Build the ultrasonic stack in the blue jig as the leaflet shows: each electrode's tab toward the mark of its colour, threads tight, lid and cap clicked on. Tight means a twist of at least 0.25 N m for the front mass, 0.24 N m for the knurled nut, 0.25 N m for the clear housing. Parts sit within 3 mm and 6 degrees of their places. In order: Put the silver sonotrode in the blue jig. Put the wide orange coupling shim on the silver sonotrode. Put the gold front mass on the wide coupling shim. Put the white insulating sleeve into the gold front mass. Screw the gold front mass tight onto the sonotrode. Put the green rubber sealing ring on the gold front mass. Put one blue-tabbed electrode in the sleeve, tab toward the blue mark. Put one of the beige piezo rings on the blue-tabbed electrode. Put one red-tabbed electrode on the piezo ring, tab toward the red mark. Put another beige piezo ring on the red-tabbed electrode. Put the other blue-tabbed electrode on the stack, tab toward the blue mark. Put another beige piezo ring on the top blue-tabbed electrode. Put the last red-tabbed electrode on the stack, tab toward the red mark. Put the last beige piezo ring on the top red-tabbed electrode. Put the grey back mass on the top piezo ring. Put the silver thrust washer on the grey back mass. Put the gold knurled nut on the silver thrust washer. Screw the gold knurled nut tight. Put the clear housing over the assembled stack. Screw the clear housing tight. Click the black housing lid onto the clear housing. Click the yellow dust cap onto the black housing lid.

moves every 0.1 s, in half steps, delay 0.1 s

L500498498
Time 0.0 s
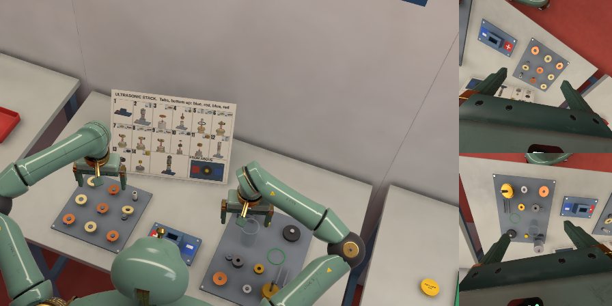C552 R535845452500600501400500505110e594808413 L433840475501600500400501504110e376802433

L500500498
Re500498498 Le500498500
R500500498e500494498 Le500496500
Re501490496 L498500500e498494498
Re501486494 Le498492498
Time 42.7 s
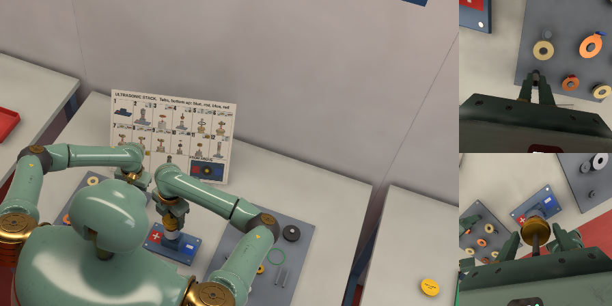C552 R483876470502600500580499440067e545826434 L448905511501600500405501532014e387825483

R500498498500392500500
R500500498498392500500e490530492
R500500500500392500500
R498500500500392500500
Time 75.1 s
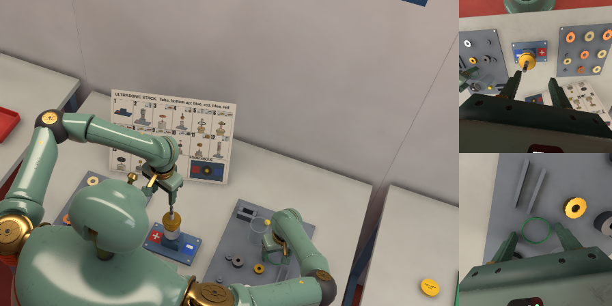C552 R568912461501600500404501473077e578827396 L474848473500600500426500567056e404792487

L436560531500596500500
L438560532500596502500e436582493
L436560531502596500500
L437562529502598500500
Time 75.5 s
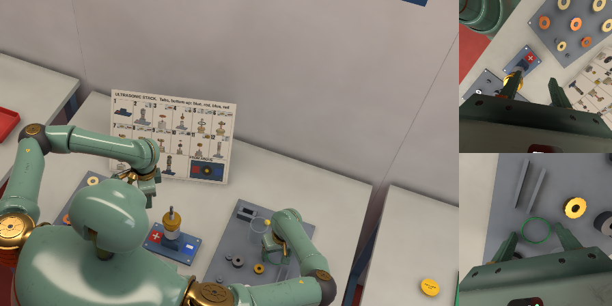C552 R568913461501600500404501473077e578827396 L461861480501600499485501599056e390809487

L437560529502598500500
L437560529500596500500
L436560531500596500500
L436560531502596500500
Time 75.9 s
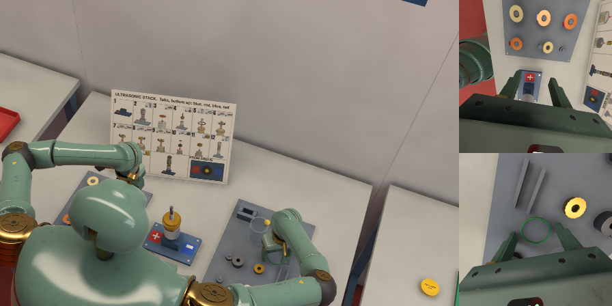C552 R568913461501600500404501473077e578827396 L448874486501600499553500585056e376822482

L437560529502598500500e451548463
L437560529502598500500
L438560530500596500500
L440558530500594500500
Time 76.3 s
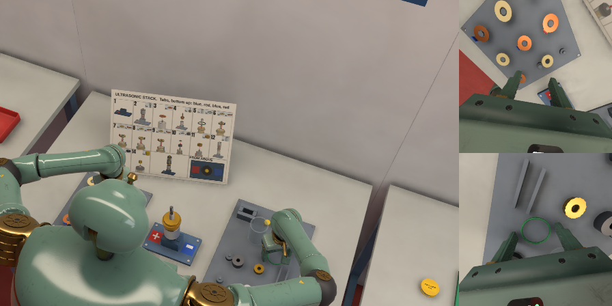C552 R568913461501600500404501473077e578827396 L435886493501600499595500531056e365832474

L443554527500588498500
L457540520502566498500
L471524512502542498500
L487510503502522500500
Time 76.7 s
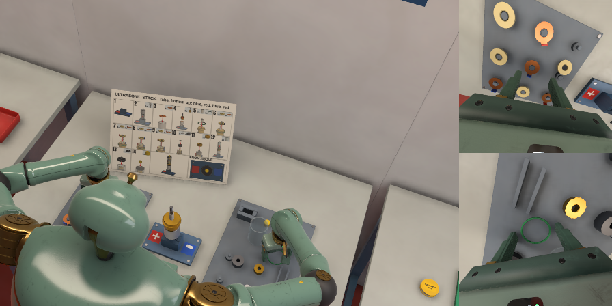C552 R568912461501600500404501473077e578827396 L424897499501600499596499472056e359836468

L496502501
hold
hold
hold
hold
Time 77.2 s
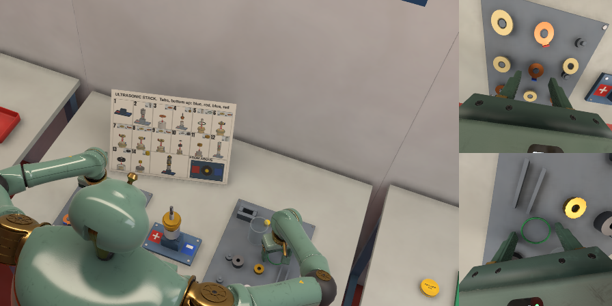C552 R568913461501600500404501473077e578827396 L422899499501600500593499463056e358837467

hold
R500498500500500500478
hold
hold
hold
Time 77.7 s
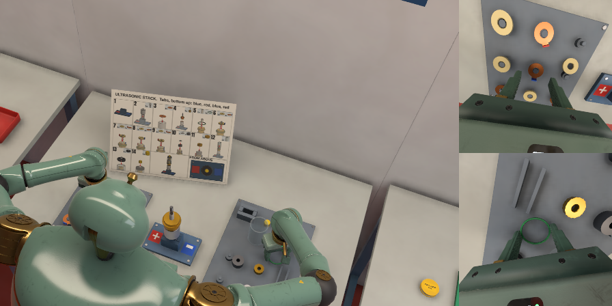C552 R568912461501600500404501473058e578827396 L422899499501600500593499463056e358837467

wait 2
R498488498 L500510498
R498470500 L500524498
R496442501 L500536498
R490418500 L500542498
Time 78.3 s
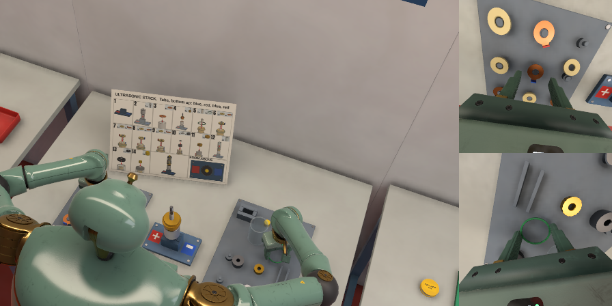C552 R568908461501600500404501473058e579826395 L422902499501600500593499463056e358838467

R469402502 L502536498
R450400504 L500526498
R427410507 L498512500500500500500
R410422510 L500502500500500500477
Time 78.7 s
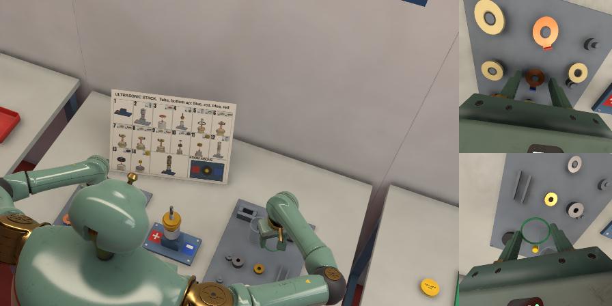C552 R561889462501600501404502473058e582818394 L423909499501600500593499463056e360841466

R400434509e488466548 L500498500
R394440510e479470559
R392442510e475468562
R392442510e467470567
